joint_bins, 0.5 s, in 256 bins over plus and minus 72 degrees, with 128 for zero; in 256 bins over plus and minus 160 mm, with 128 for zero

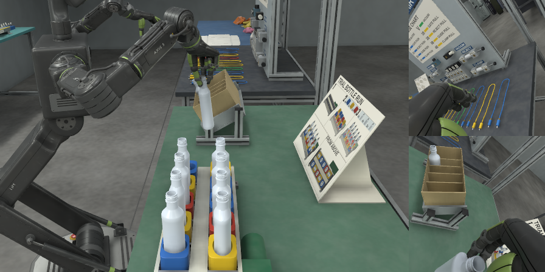R joints 99 77 -67 105 106 -81 -14, 433 -327 313, 9 -3 -100, 70 71 4, 15, tips 15 32 124, 24 63 125, 6 62 125, -10 43 56, -22 42 51. L joints 107 95 -67 133 71 -88 52, 373 413 337, 30 10 -95, -89 -32 -31, 96, tips 15 12 123, 21 -106 124, 4 -106 125, -13 -107 122, -28 -104 102. Torso joints 354. Base. Camera 158 -1523 654, 21 90 -39, 97 -23 -2

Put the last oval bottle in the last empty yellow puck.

120 132 130 90 135 114 90 2 128 129 127 128 128 128 128 128 128 128 128 128 128 128 128 128 128 128 128 128 128 128 255 128 128 128 128 128 128 128 128 128 128 128 128 128 128 128 128 128 128 128
